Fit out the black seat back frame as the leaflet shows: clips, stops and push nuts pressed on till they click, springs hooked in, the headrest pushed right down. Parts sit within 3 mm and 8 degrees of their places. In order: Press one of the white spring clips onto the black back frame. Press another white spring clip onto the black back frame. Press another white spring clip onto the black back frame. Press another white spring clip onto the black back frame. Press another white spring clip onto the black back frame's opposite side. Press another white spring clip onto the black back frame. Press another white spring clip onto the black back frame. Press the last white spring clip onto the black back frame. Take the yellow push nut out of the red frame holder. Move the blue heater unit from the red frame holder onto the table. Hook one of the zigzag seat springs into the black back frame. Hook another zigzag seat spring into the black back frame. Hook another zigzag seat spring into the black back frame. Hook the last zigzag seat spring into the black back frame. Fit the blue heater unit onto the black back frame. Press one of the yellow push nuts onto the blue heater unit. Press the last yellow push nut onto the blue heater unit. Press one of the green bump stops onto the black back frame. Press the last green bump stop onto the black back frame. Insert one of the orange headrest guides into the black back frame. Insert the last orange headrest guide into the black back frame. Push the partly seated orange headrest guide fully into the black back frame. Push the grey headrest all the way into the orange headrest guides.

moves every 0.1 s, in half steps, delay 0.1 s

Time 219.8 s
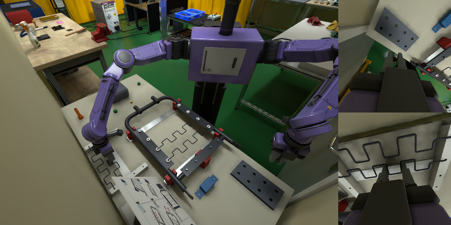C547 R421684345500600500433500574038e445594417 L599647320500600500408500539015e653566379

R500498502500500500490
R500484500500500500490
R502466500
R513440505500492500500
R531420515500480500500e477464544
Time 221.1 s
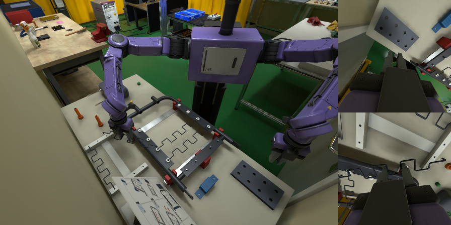C547 R447660358499600499403500524038e436585439 L598647320500600500408500539015e653566379

R626476566502424500500
R628482566502424500500
R628490566502422498500
R626500566502424498500
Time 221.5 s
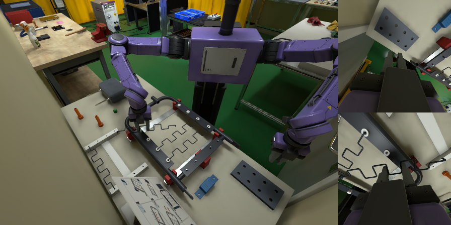C547 R467656369499600499402499481038e435586444 L598647320500600500408500539015e653566379

R616516561502428498500
R603530553502436498500
R574540538502454498500
R544540525500472498500e504506480
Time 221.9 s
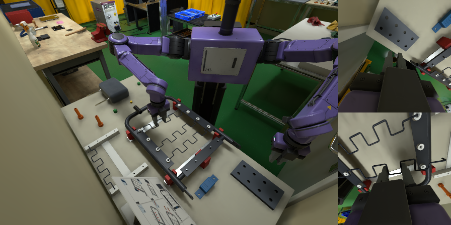C547 R487658379499600500417499444038e435584442 L599647320500600500408500539015e653566379

R519530512e501512490
hold
R502504502500498500500
hold
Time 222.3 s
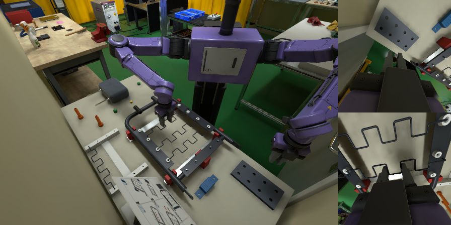C547 R492663382500600500425500434038e436585439 L598647320500600500408500539015e653566379

hold
hold
R502510498
R504522496498500500500
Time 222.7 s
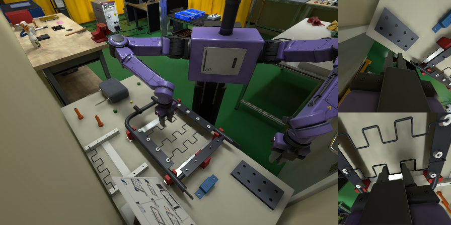C547 R492663382500600500425500434038e436585439 L599647320500600500408500539015e653566379

R506532499
R504532498
R502528500
R500524500
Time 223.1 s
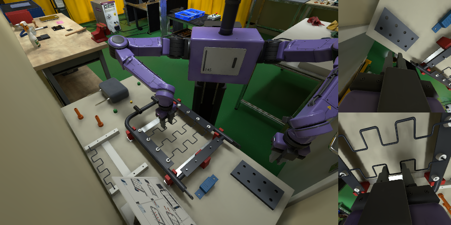C547 R493667381500600500425499434038e436586437 L598647320500600500408500539015e653566379

R502520502
hold
R502506500502500498500
hold
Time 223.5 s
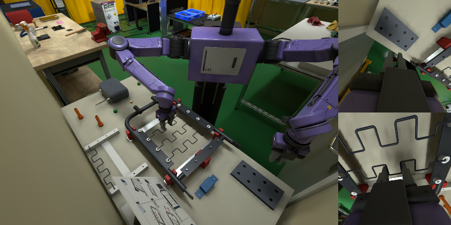C547 R493670381499600499425499434038e436586437 L598647320500600500408500539015e653566378

hold
hold
R502502500
R502500500500500498515
hold
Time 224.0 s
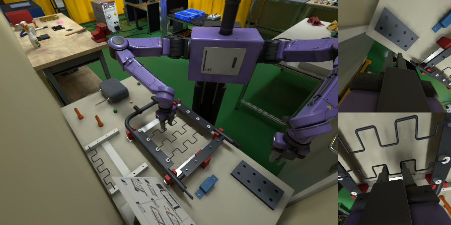C547 R493670381500600499425499434043e436586436 L598647320500600500408500539015e653566379

R500498498
R500498500500500500500
R500496500
R500482500
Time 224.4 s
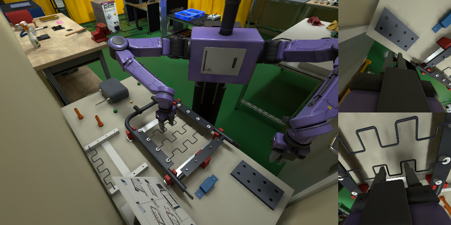C547 R493670381500600499425500433053e436586437 L599647320500600500408500539015e653566379

R496464500500498500500
R483440492502490502500
R462428484506480505500
R427434468511460511500e499490510
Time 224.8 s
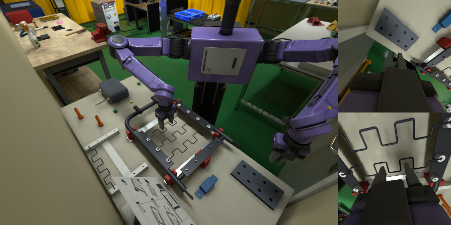C547 R492664381500600500427500432053e436585439 L599647320500600500408500539015e653566379

R396454455514444518500
R375478442516432522500
R366496437514426524500
R362508435511424525500
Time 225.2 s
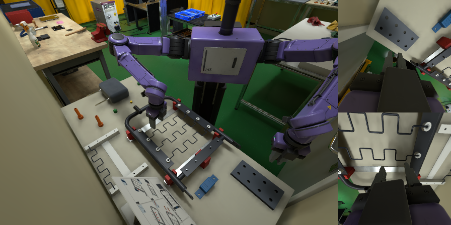C547 R478656375492600505447500415053e436584439 L599647320500600500408500539015e653566379

R360516435507424527500
R360524433505424529500e502518486
R363528431501424530500e499524492
R365534429499424530500e496530500
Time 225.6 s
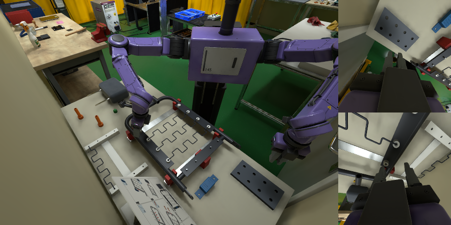C547 R456658364477597503486500401053e437585437 L599647320500600500408500539015e653566379

R367538429495424530500e496528502
R369544427491424529500e496528504
R375548428489424527500e495528506
R385554429487428525500
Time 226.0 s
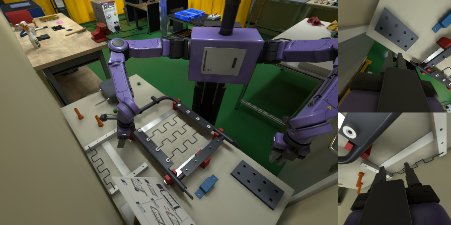C547 R432665350462592487533500406053e436590436 L598647320500600500408500539015e653566379

R400556435485434523500
R425552450488452517500
R450544464491468511500
R474528479
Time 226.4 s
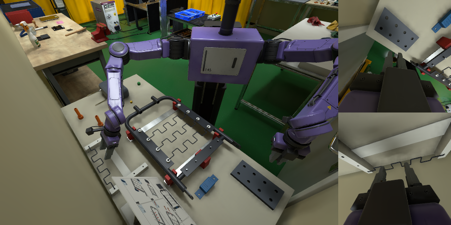C547 R418673341460587469561500421053e436593435 L598647320500600500408500539015e653566379

hold
hold
R500500500
hold
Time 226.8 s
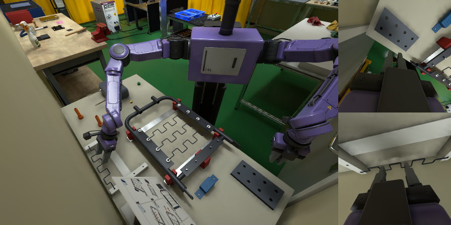C547 R414677339460585465566500425053e437594434 L599647320500600500408500539015e653566379

hold
R497508494
R491516489500498500500
R488526485
R483530486
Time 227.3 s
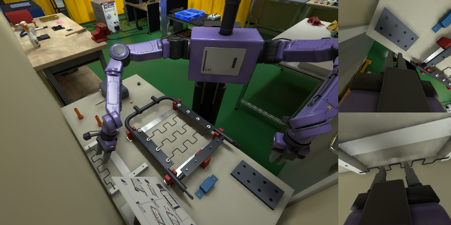C547 R414678338460585465566500425053e437594433 L598647320500600500408500539015e653566379

R487528489
R489522491
R495514493
R496506498500500502460
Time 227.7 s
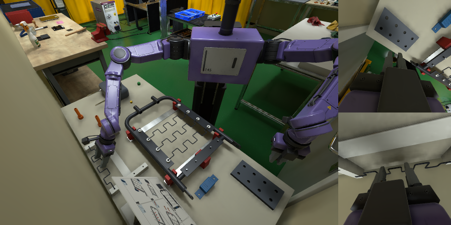C547 R411682336461585465567500425053e438596429 L598647320500600500408500539015e653566379

R498502500500500500460
R500500500500500500462
hold
R500498500
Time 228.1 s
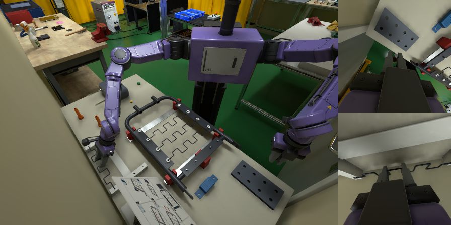C547 R411683335461585465567500425038e439596428 L599647320500600500408500539015e653566379

R500482500
R502462502500502500500
R517432514500512500500
R537414532500524500500e485476545
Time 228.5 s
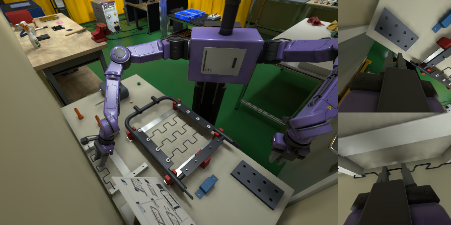C547 R411680335460585465566500425038e438595429 L598647320500600500408500539015e653566379

R568408558500544500500e485478549
R592414580500560500500
R610426596502570500500
R620438603502574500500
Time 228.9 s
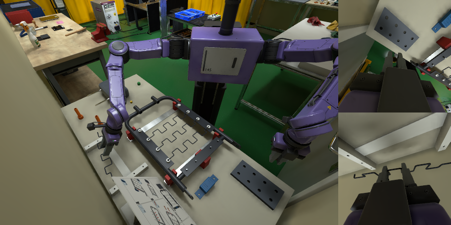C547 R424664347452585477542499409038e436591438 L598647320500600500408500539015e653566379

R625450606504576500500
R627458608504576500500
R631466611504578500500
R633470613502576500500
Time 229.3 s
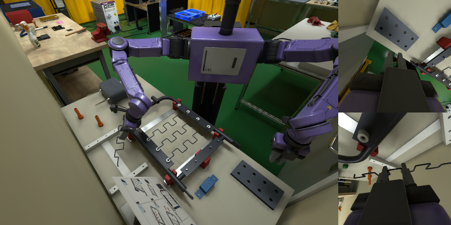C547 R442658362448585496507499400038e436587437 L598647320500600500408500539015e653566379

R635476613502576500500e527448457
R637482613504576500500e531442453
R637492613504578500500e538440448
R637502611504576500500e542442446
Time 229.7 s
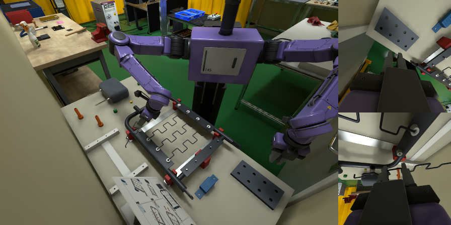C547 R467654382452585520460499408038e441577430 L598647320500600500408500539015e653566379

R628520604502572500500e540458448
R613536591502566500500e536478450
R579546565502550498500
R548548539502532498500
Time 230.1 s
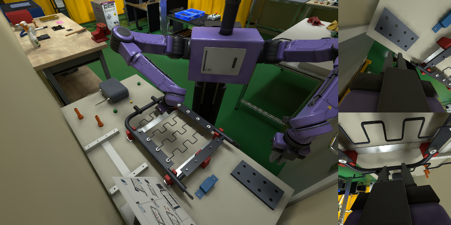C547 R484657396460585535432499427038e446572423 L599647320500600500408500539015e653566379

R522534518
hold
R504506502
hold
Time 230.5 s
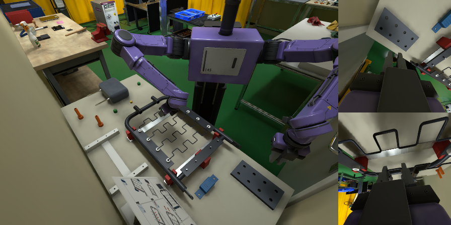C547 R488662400465585540425500434038e448573419 L598647320500600500408500539015e653566379

hold
hold
R500510500
R500522498
R500530498
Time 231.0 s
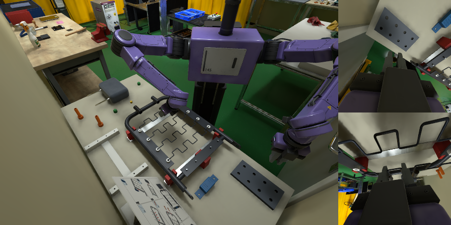C547 R488663400465585540425500434038e448573419 L598647320500600500408500539015e653566379

R500530498
R498526500
R498524502e501518492
R500518502500500500500e496518496
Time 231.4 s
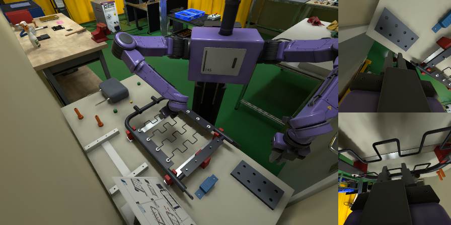C547 R488667399465585540425500434038e449576416 L598647320500600500408500539015e653566379

Re498508498
hold
hold
hold
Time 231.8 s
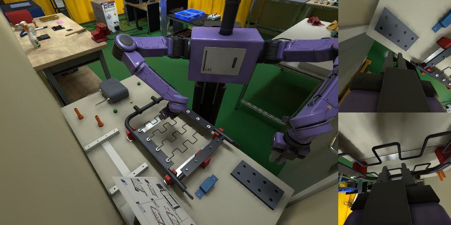C547 R488669399464584540425500434038e449577416 L599647320500600500408500539015e653566379

hold
R500504500
R500500500500500498515
hold
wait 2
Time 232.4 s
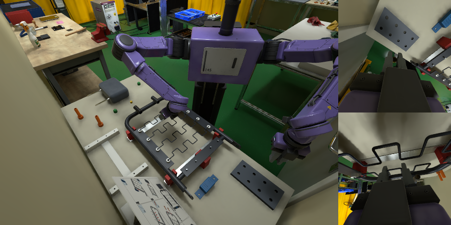C547 R488669399464584540425500434038e449577416 L599647320500600500408500539015e653566379

hold
hold
R500498498500500500500
R507484493
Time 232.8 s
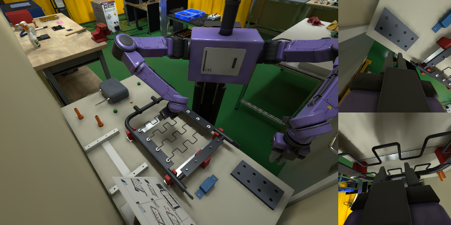C547 R488669399464584540425500433053e449577416 L598647320500600500408500539015e653566379

R514468481498498500500
R529450459498490498500e524474482
R540440432496478498500e538470468
R553442397496458496500e556476448
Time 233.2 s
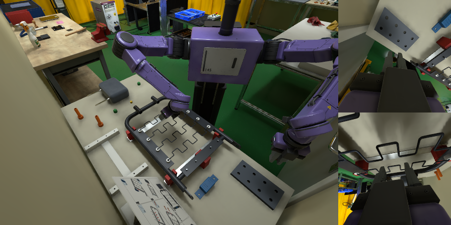C547 R491664396464585538427500432053e450574415 L598647320500600500408500539015e653566379

R564452370495442493500e567486435
R572466353495430491500e572504429
R577474345495426489511e572518431
R581484344495424489500e569532435
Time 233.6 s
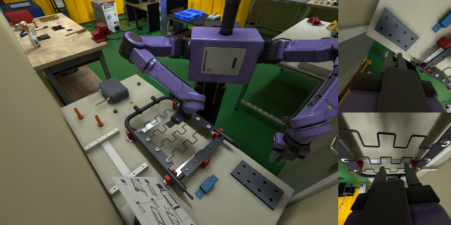C547 R501656375457587524452500412053e460571406 L599647320500600500408500539015e653566379

R585492344495424487500e569544439
R591500347495424487500e569554443
R595508349496424485500e568566447
R600518354497424488500e576574450
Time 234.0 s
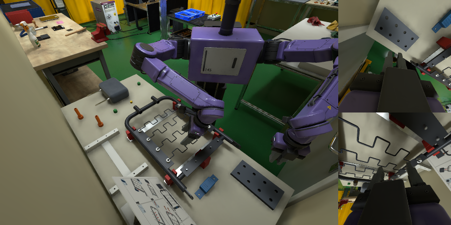C547 R515654350457590504492501400064e472577395 L598647320500600500408500539015e653566379

R602528358499424488500
R603546366499424488500
R600562376501424488500
R581586398501428488500
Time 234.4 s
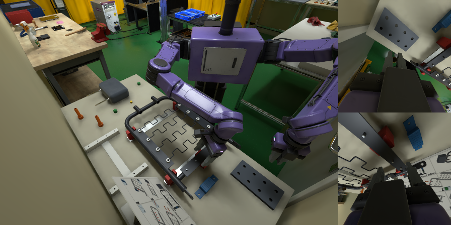C547 R532659327465593489534502406064e487589387 L599647320500600500408500539015e653566379

R557598420501436490500e559586492
R528594447499452492500e534572498
R508574467499470494500e514554503
R498544484
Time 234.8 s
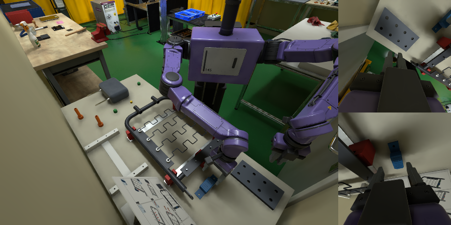C547 R541674314475595481563501422064e499603385 L599647320500600500408500539015e653566379

R497522494
R498506498498498500500
hold
hold
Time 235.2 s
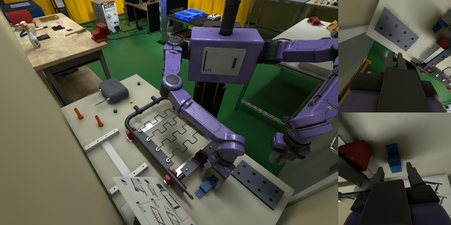C547 R541678313477595480566500425064e499606385 L599647320500600500408500539015e653566379

R493512493
R489522489
R487536487
R489540489
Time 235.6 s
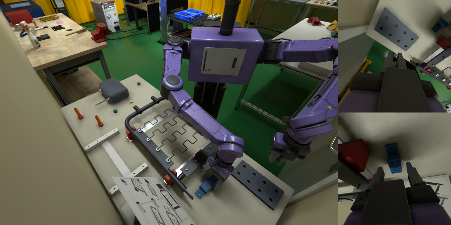C547 R540680312477595480566500425064e500607385 L599647320500600500408500539015e653566379

R491538491
R491530491
R494520495
R498510498498500500460
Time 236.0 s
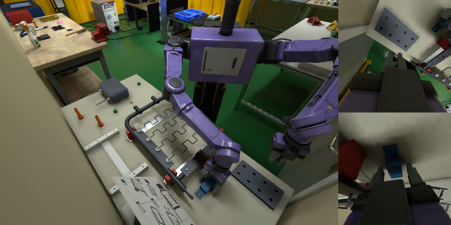C547 R538686310477595480566500425064e502610386 L599647320500600500408500539015e653566379

R500502500498500502460
R500500500500500500460
R500498500500500500490
R500496500500500500490
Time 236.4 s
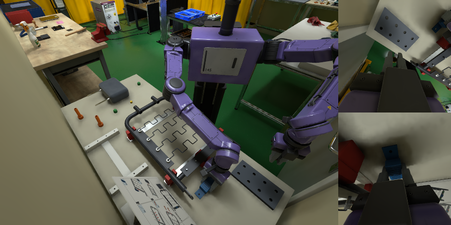C547 R538686310477595479566500425037e502611386 L599647320500600500408500539015e653566379

R500482500500500500490
R500460504
R500428516e464466498
R503402532e443450502
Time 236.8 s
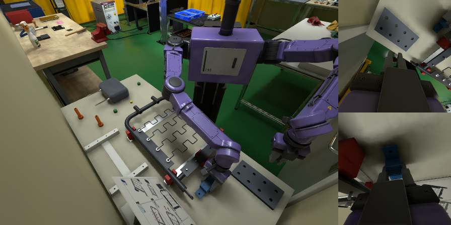C547 R538683310477595479566500425037e502609385 L599647320500600500408500539015e653566379

R503384561e427438504
R505382585e423426508
R505398603e426430514 Le502500500
R505422603e438440517
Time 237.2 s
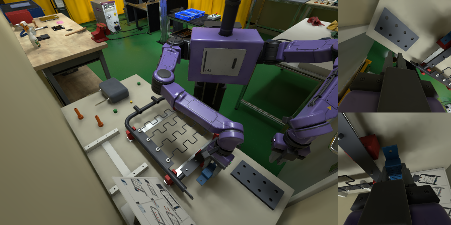C547 R539665320477595478567499425037e491600386 L599647320500600500408500539015e653566379

R505462585
R504492559
R503506532
hold
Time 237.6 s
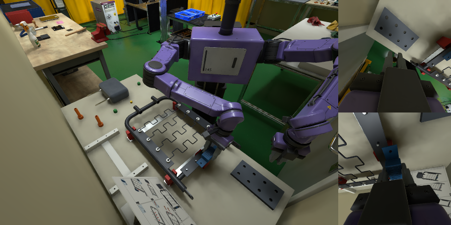C547 R540658333477595479566499425037e482592388 L598647320500600500408500539015e653566378

hold
R500500502
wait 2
R493508511
R484514520498500502500
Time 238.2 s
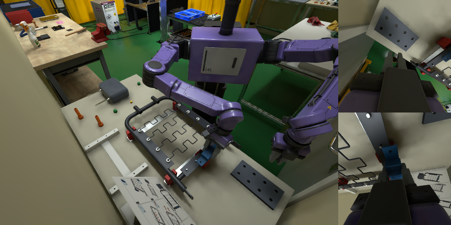C547 R540659334477595480566500425037e482592388 L599647320500600500408500539015e653566378

R477522528
R477526528
R484530520
R493530511e494520501
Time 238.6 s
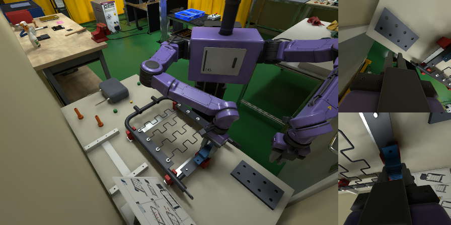C547 R537662338476595478566500425037e478593390 L598647320500600500408500539015e653566378

R498530504
R500526500
R500518500
hold
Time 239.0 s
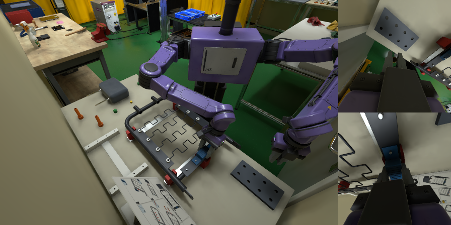C547 R536667339476595479566500425037e477595390 L599647320500600500408500539015e653566378

hold
hold
R500502500
R500500500500500502527
hold
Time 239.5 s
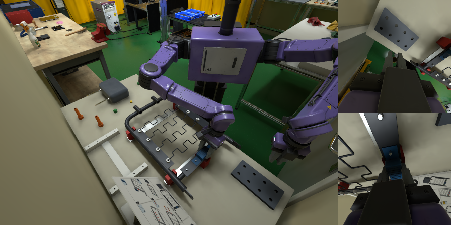C547 R536667339477595479566500425037e477596390 L598647320500600500408500539015e653566378

hold
hold
R500496502498500500500
R502486504
